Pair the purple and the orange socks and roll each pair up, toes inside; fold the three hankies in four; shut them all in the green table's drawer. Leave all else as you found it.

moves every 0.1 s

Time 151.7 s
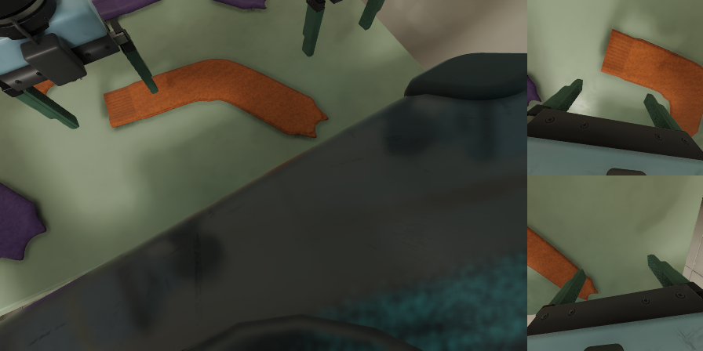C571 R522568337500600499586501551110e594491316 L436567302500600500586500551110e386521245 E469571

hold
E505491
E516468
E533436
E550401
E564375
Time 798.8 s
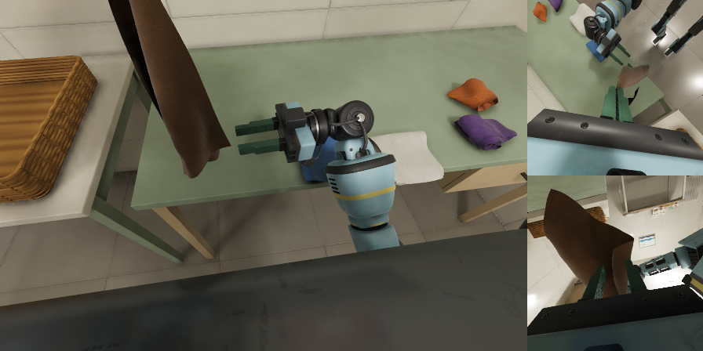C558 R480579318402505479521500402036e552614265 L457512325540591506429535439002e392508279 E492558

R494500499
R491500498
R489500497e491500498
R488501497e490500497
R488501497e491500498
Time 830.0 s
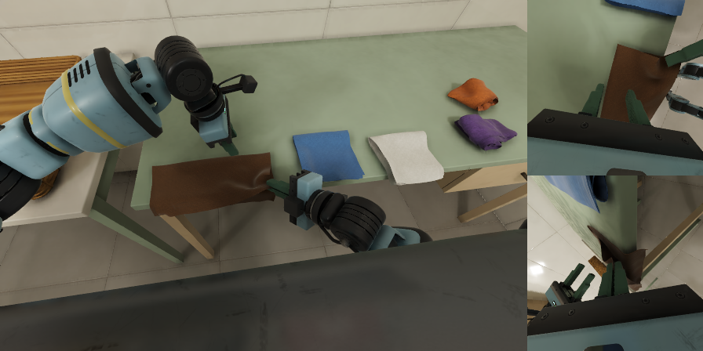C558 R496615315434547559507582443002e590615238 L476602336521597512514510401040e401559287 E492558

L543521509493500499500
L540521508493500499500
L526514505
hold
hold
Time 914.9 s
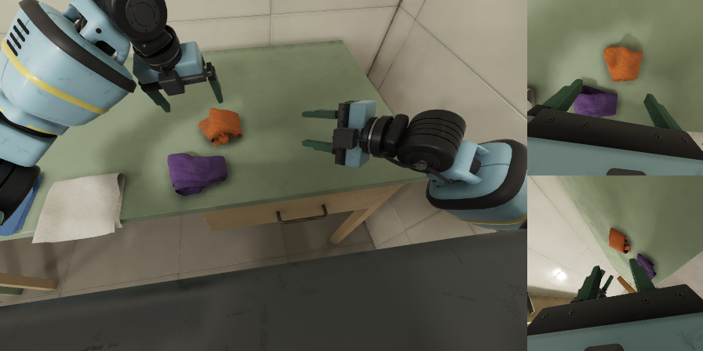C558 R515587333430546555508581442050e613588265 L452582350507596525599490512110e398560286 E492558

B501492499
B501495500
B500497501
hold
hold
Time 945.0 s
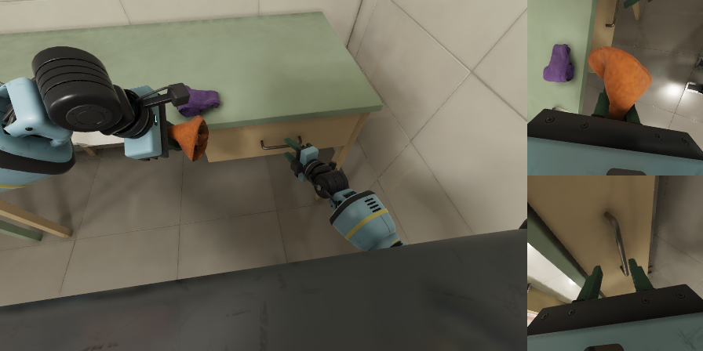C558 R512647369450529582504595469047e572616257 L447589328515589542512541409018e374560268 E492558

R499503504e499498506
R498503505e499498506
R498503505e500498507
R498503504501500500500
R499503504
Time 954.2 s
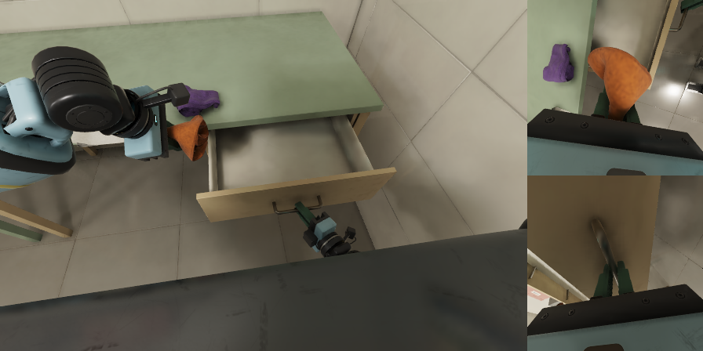C558 R518653316450525583505596474011e581616208 L447589328515590542512541409018e374560268 E492558

R501503487
R501503487
R501503487
R501503487
R501503487
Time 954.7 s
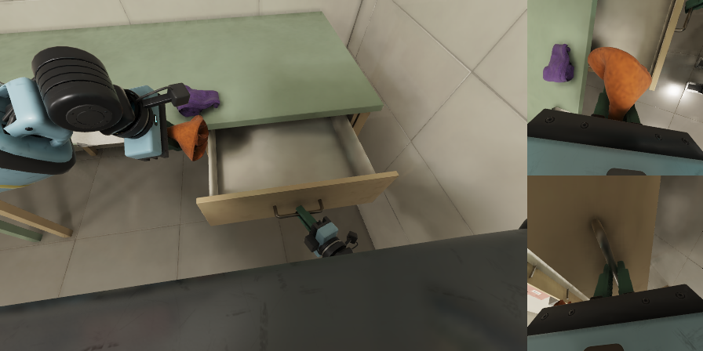C558 R518653313450525583505596474011e582615205 L447589328515590542512541409018e374560268 E492558

R501503487
R501503487
R501503487
R501503487
R501503487
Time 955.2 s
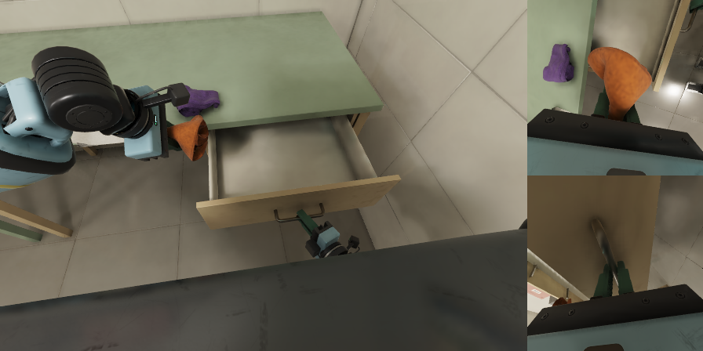C558 R519653310450525583505596474011e583613203 L447589328515590542512541409018e374560268 E492558

R501503487
R501503487
R501503487
R501503487
R501503487
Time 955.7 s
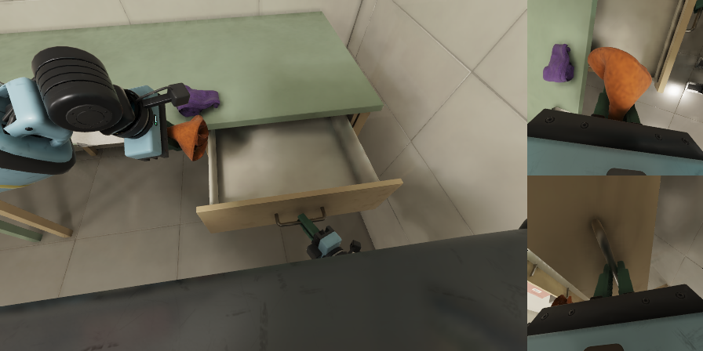C558 R519653307450525583505596474011e583612200 L447589328515590542512541409018e374560268 E492558

R501504487
R501504487
R501504487
R501504487
R501504486
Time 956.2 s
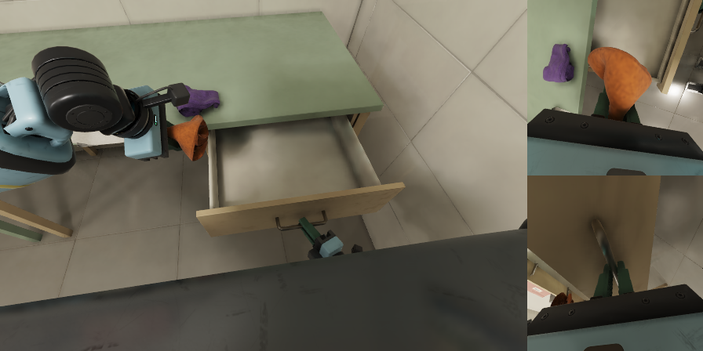C558 R520653304450525583505597474011e584611198 L447589328515590542512541409018e374560268 E492558

R501504486
R500504487
R500504487
R500504486
R500504486
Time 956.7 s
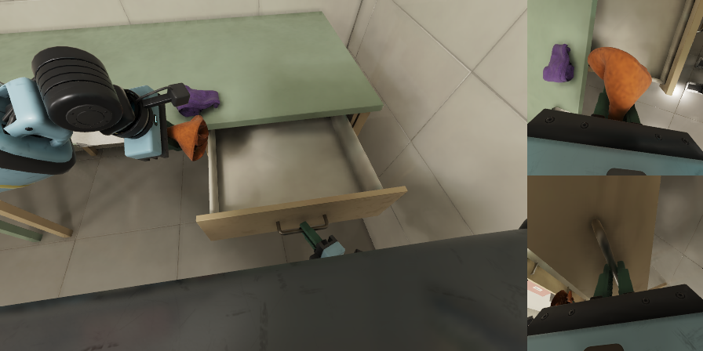C558 R520653301450524583505597474011e585610196 L447589328515590542512541409018e374560268 E492558

R500504487
R500504487
R500504486
R500504486
R500504486
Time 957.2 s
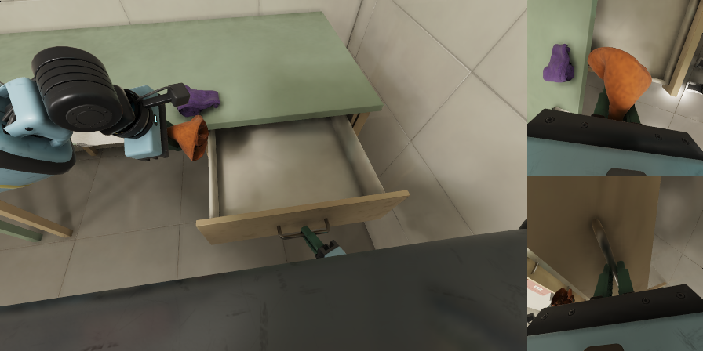C558 R521653298450524583505597474011e586608194 L447589328515590542512541409018e374560268 E492558

R500504486
R500504486
R500504486
R500504486
R500504487
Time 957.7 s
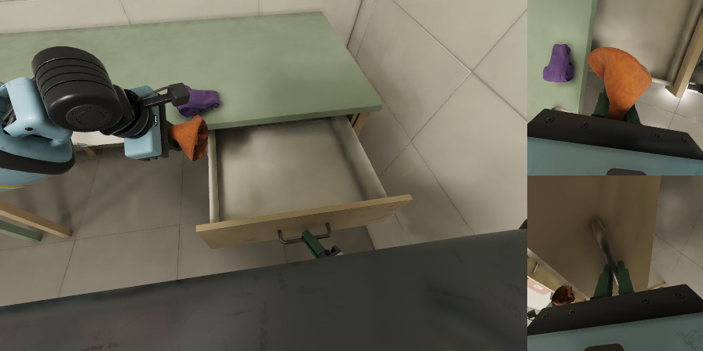C558 R521653294450524583505597474011e587607192 L447589328515590542512541409018e374560268 E492558

R500504487
R500504486
R500504486
hold
R499504491
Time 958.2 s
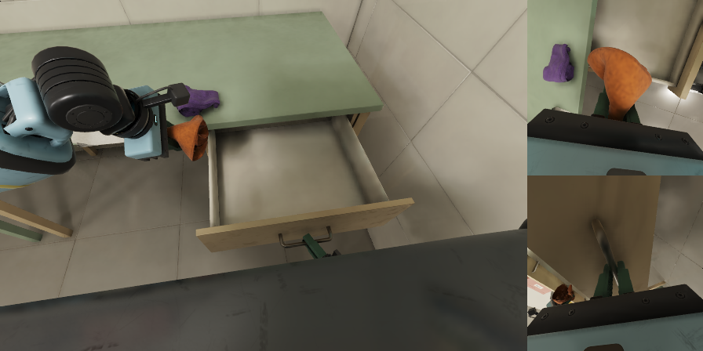C558 R522653292450524583505597475011e588606190 L447589328515590542512541409018e374560268 E492558

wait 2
R499504491
R499504488
R500504486
R500504486
R500504486
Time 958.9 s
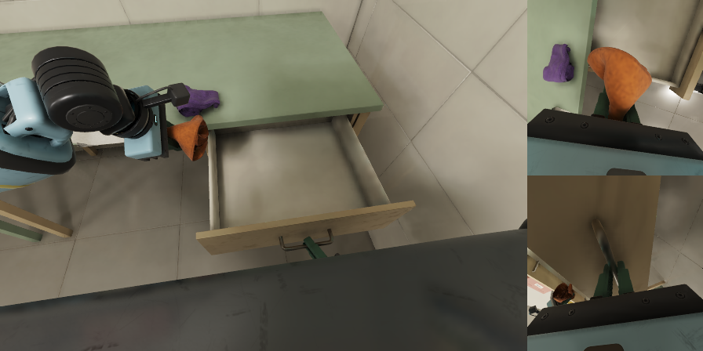C558 R522653290450524583505597475011e588605189 L447589328515590542512541409018e374560268 E492558

R500504486
R500504486
R500504486
R500503486
R500503486
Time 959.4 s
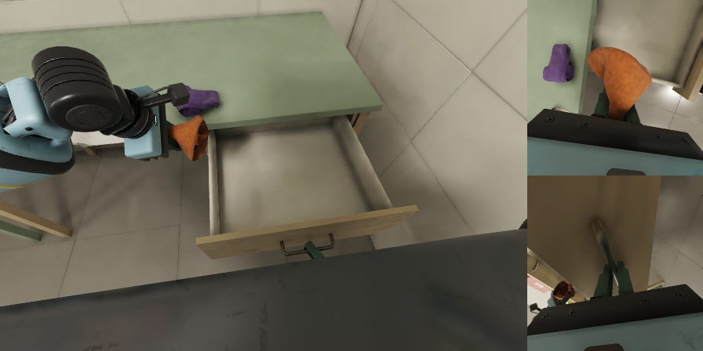C558 R522653287450524583505597475011e589603187 L447589328515590542512541409018e374560268 E492558

R499503486
R499503487
R499503487
R499503486
R500503486
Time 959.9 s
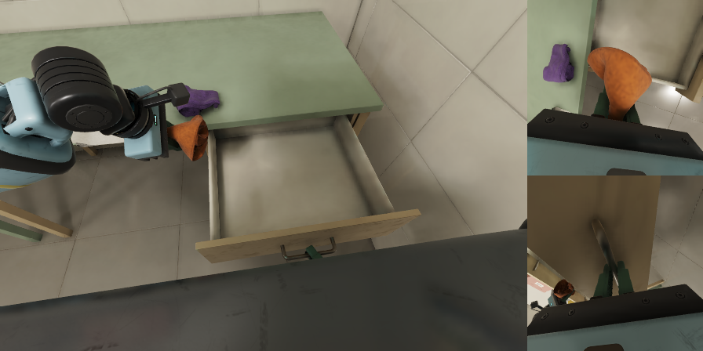C558 R523653284450524583505597475011e590601185 L446589328515590542512541409018e374560268 E492558

R500500499500500500500
hold
hold
hold
hold
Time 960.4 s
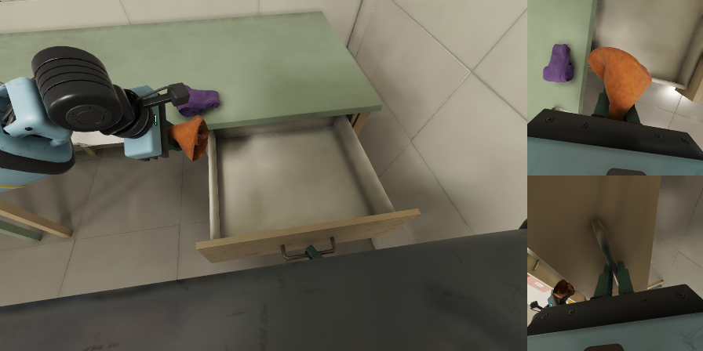C558 R523653284450524583505597475011e590602186 L447589328515590542512541409018e374560268 E492558

R500500499500500500510
R500500499499500501513
hold
R500500500499501500512e502500501
Re502500501
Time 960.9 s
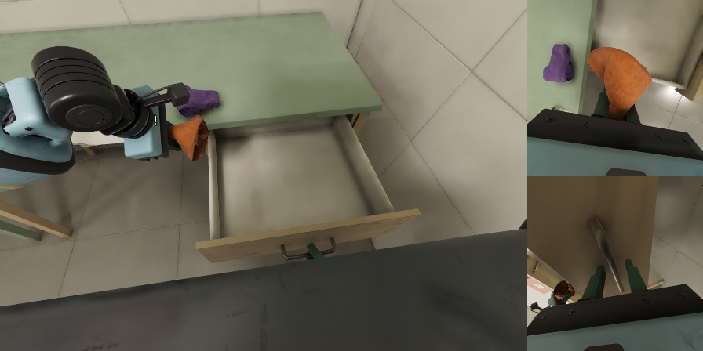C558 R523653284450525583504596473036e590601186 L447589328515590542512541409018e374560268 E492558

R501499500
R502499496 L501500501
R504499490501500501503 L501500502501500501500
R507497485 L502501502
R509496482502500500500 L504502503501501502500
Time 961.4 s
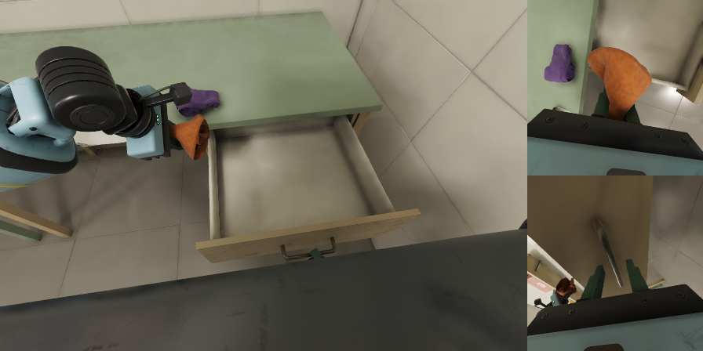C558 R524652280451524583503596474039e594599185 L447589329514589543513541410018e375560269 E492558

R509495483502500500500 L505502504501501502500
R508494488502500501500 L505501505501500502500
R507488495505499501500 L505502506502500502500
R507481500508498501500e521493512 L507503507502500502500
R507471503509498501500e525490514 L509503508503500502500
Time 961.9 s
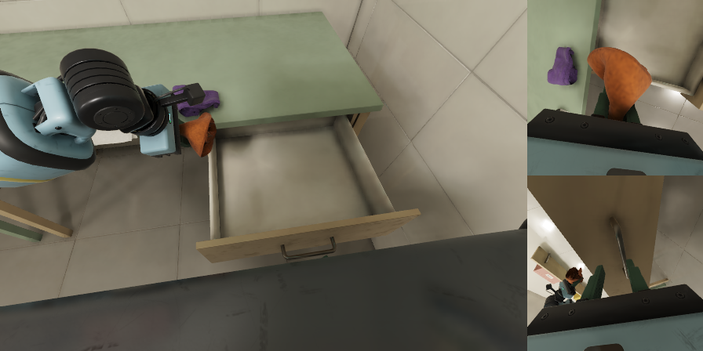C558 R529645276449516584503599483039e602593185 L450591332511589545512544411018e378561272 E492558

R507464504509498502500 L509503509503499503500
R506463504509498502500 L509503510502499503500
R506462505509497501500 L509503510502500503500
R505465507507497501500 L509502509503500503500
R504469509505498501500 L509502509503499503500
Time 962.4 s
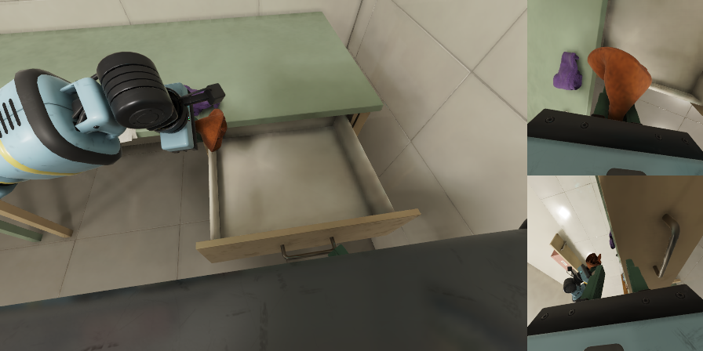C558 R532626279445502583500600497039e612587189 L455592337505587549512548413017e384561277 E492558

R502470512504498501500 L509503509503499502500
R502470515503498501500 L508503509503500502500
R501471518503498500500 L508503509502500503500
R501472520503498500500 L509502509502499503500
R501472525501499500500 L509502509503499503500
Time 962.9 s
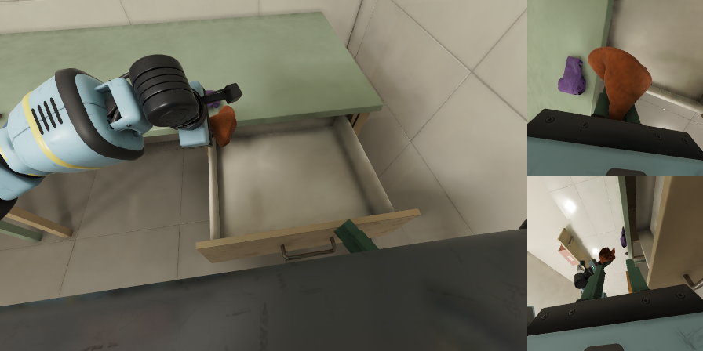C558 R533610289442498581500600503039e615585192 L460594342501585552512552415017e391562281 E492558

R500473529498499500500 L509503509503500503500
R499473534497500500500 L509503509503500502500
R499474537497500500500 L509503509503499502500
R499475538497500499500 L508502509502499503500
R499477538497500499500e460541521 L508502508502499503500
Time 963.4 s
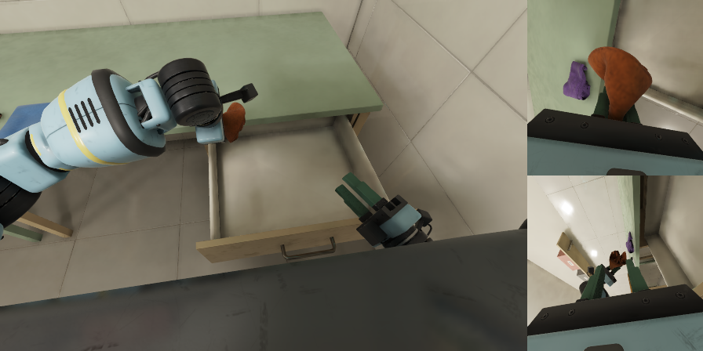C558 R532597306441501581500600498039e602600195 L464595347496583555512555417017e397562284 E492558

R499479537496500499500e464537532 L507502507502500502500
R499481536494500499500e470532540 L506502507502500502500
R498483535493500499500 L506502507502500502500
R499485534493500499500 L506502505502500502500
R499486534494500499500 L505501505502500501500
